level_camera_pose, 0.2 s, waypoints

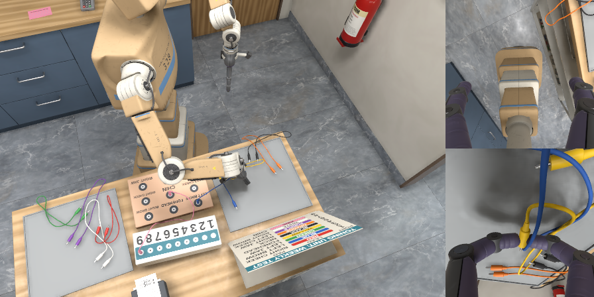R 133 1280 561, 27 95 18, -56 0 83, 6, tips 0 -7 129, 0 15 129. L 61 1044 931, 0 100 0, -1 0 -100, 126, tips 0 75 146, 0 -74 147. Base. Camera 1310, 3 88 48, 100 -3 0
R533820390527595518444500583006t500500500i500500500 L515761483500600500499500400126t500500500i500500500 B500500500

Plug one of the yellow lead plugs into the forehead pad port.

R532820390527595518444500583000t500505496i500492497
